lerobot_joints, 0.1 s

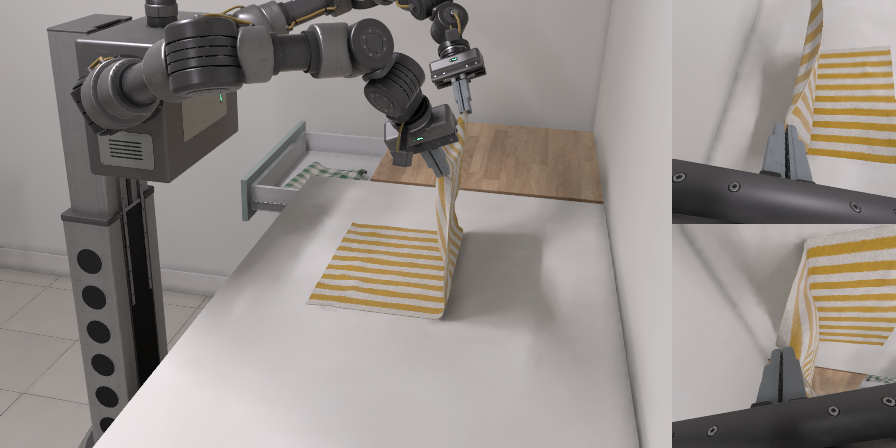R joints 118 38 -113 88 -45 25 56, 655 -194 1132, 31 52 -79, -93 -2 -37, 2. L joints 116 42 -112 91 -39 26 -122, 646 190 1132, 30 -62 -72, -93 -2 -37, 2. Torso joints 732. Base. Camera 823 -1470 1596, -24 88 -41, 96 27 1
{"right_j1.pos": 118.1, "right_j2.pos": 37.7, "right_j3.pos": -113.0, "right_j4.pos": 88.1, "right_j5.pos": -45.1, "right_j6.pos": 24.8, "right_j7.pos": 56.2, "right_grip.pos": 1, "left_j1.pos": 115.8, "left_j2.pos": 41.9, "left_j3.pos": -111.6, "left_j4.pos": 90.9, "left_j5.pos": -38.8, "left_j6.pos": 25.8, "left_j7.pos": -121.9, "left_grip.pos": 2, "t1.pos": 732.4, "forward.pos": 0.0, "left.pos": 0.0, "turn_left.pos": 0.0}

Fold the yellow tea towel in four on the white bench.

{"right_j1.pos": 117.0, "right_j2.pos": 34.0, "right_j3.pos": -113.3, "right_j4.pos": 79.6, "right_j5.pos": -45.0, "right_j6.pos": 29.0, "right_j7.pos": 53.2, "right_grip.pos": 1, "left_j1.pos": 114.8, "left_j2.pos": 38.9, "left_j3.pos": -112.0, "left_j4.pos": 83.1, "left_j5.pos": -38.5, "left_j6.pos": 29.8, "left_j7.pos": -124.5, "left_grip.pos": 0, "t1.pos": 732.4, "forward.pos": 0.0, "left.pos": 0.0, "turn_left.pos": 0.0}
